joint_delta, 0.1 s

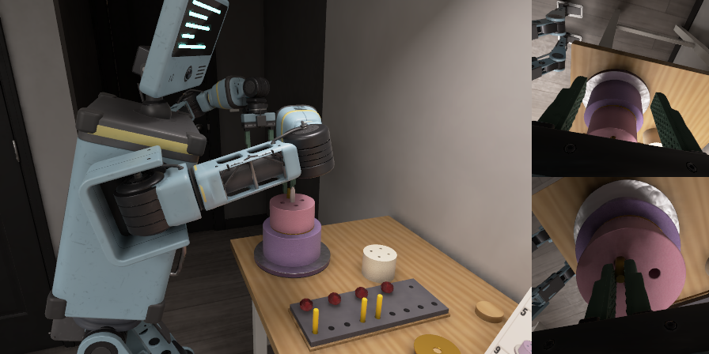R joints 119 2 -92 85 102 -90 4, 432 69 1078, 0 0 -100, 98 -19 0, 11. L joints 130 64 -90 114 113 -96 -36, 403 287 1155, 0 -16 -99, 100 0 0, 70. Torso joints 473. Base. Camera 72 -913 1478, 27 91 -33, 96 -29 -1

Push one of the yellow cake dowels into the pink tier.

R495501482507496519502511 L501500501500501499501500 B500500500
